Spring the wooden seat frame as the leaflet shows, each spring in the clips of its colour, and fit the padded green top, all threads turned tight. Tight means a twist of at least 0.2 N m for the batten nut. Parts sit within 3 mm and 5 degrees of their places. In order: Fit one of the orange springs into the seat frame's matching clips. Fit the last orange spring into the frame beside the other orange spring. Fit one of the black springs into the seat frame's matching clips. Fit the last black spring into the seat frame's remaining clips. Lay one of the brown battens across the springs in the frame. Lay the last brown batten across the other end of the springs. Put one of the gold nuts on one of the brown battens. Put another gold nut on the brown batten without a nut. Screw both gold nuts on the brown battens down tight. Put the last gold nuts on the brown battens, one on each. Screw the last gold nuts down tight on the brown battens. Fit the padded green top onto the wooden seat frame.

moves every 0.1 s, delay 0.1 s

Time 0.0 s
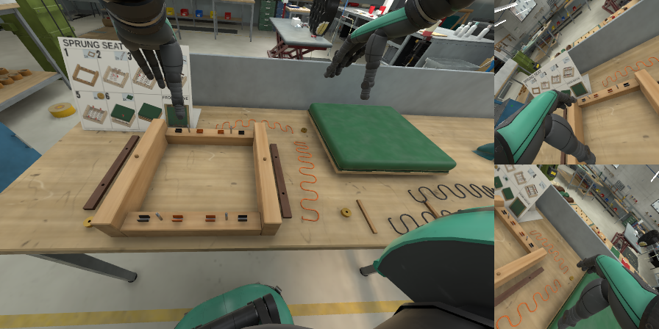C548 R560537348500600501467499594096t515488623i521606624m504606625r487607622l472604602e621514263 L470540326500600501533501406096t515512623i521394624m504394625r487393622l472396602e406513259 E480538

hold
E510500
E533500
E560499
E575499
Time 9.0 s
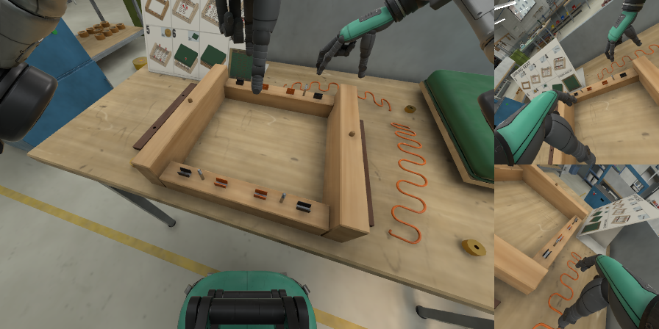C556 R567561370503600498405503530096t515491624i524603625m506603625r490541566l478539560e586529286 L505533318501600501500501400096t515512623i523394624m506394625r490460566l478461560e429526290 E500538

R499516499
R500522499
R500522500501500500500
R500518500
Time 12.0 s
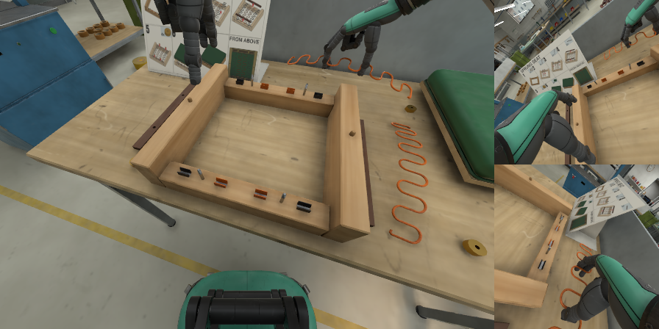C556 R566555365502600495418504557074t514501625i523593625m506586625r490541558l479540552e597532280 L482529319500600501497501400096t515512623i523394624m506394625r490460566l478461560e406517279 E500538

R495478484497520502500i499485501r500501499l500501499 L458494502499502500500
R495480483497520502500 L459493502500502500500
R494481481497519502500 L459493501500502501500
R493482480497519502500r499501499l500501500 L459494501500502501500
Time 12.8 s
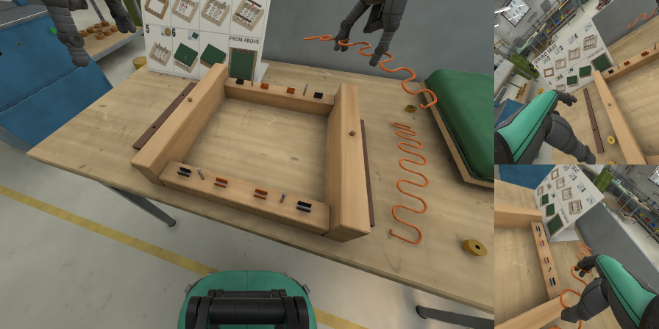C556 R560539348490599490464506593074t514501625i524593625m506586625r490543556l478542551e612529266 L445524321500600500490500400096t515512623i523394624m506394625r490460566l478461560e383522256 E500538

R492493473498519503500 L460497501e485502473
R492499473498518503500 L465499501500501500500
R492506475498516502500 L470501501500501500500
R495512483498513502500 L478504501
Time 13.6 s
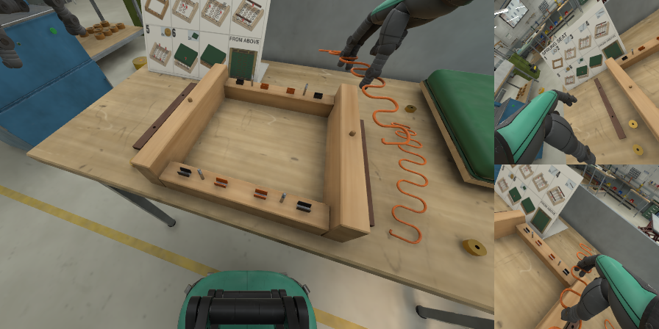C556 R555543335481598493498507600074t514501625i524593625m506586625r490543556l478542551e619529257 L425526322500600500488500401096t515512623i523394624m506394625r490460566l478461560e377524243 E500538

hold
L500499499
L500499499500501500500
hold
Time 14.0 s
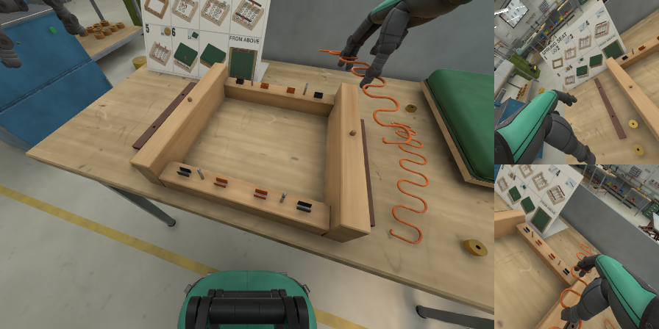C556 R555543335481598492498508600074t514501625i524593625m506586625r490543556l478542551e618529258 L425525322500600500487500401096t515512623i523394624m506394625r490460566l478461560e376524243 E500538

R500496499t502517501 L500497499500500500500
R500488499501500500500e497499501 L500489498e502496502
R500479498e494494501 L500480498501500500500e503489502
R500473497501500500500e493488500 L500473497e504483501
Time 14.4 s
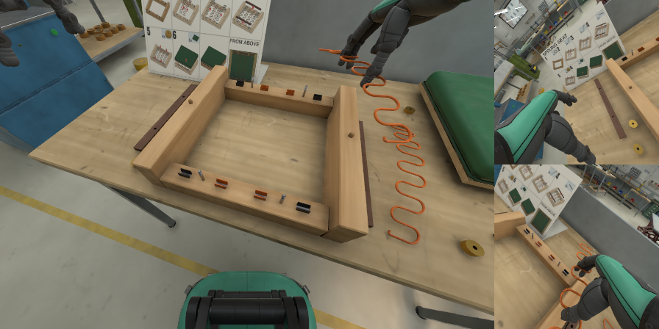C555 R555543336481598493498507600074t514501625i524593625m506586625r490543556l478542551e617533260 L425525323500600501487501401096t515512623i523394624m506394625r490460566l478461560e377527246 E500538

R500471497e491487502 L500472497e506483505
R500473500e491485501 L500474500e506483505
R500477501e493483499 L500477501e505481501
R500481501e494484498 L500480500e504482499
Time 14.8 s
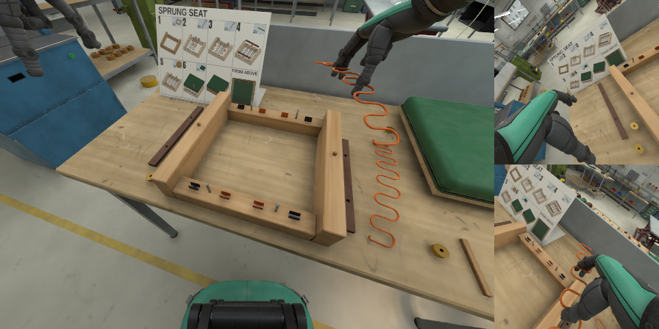C551 R555544342481598493498507600074t514501625i524593625m506586625r490543556l478542551e614539266 L425527329500600501487501401096t515512623i523394624m506394625r490460566l478461560e379532253 E500538

R500482500e494485497 L500482500e504483499
R500480500e493484498 L500481501e505483500
R500480501e492485499 L500480501e506484501
R500484501e492487499 L500484501e506486501
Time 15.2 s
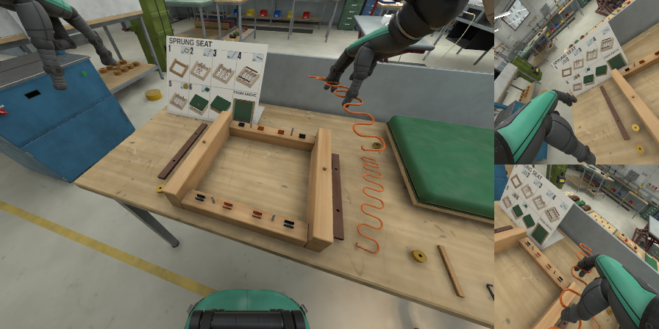C548 R555547347481598493498507600074t514501625i524593625m506586625r490543556l478542551e612545271 L425530334500600501487501401096t515512623i523394624m506394625r490460566l478461560e381537258 E500538

R500491501e493491498 L500491502e505489499
R500498501e494500500 L500498502499500501500e504497501
Le503502503
R500501501499500500500
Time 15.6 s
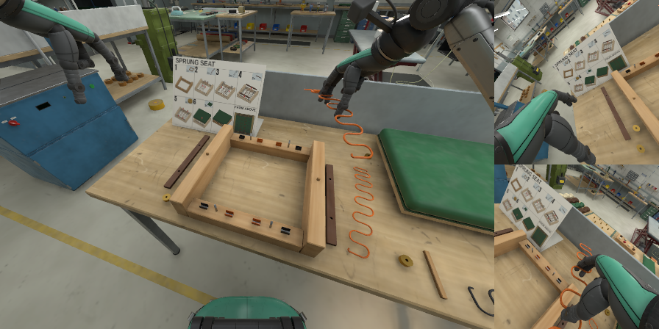C546 R555553351481598493498507600074t514501625i524593625m506586625r490543556l478542551e609549274 L425535339499600500487500401096t515512623i523394624m506394625r490460566l478461560e383541262 E500538

hold
hold
B499500498
B496498489
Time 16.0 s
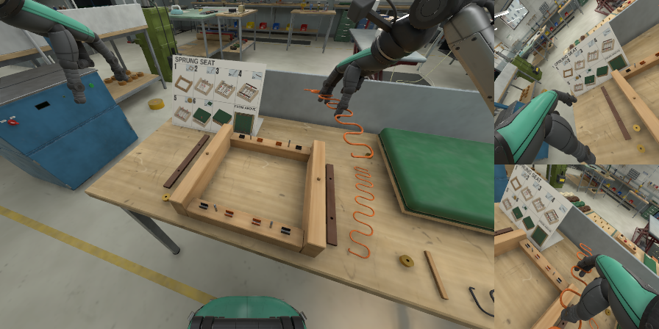C547 R555553351481598492498508600074t514501625i524593625m506586625r490543556l478542551e608550274 L425535338499600500487499401096t515512623i523394624m506394625r490460566l478461560e383541262 E500538

B490496473
Rt502516501i498484501m501498501 B484494455
B479492442
B477491436
